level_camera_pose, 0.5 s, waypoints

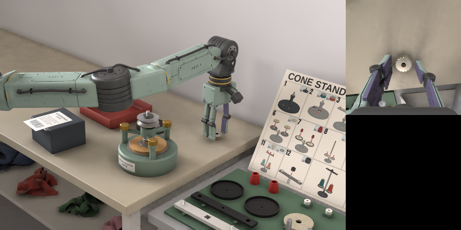R 146 743 1526, 0 100 0, 78 0 63, 48. Base. Camera 1571, 1 42 91, 100 -2 0
R537686631500600500578500563048 B500500500

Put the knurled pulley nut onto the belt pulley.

R537688631500600500578500563026
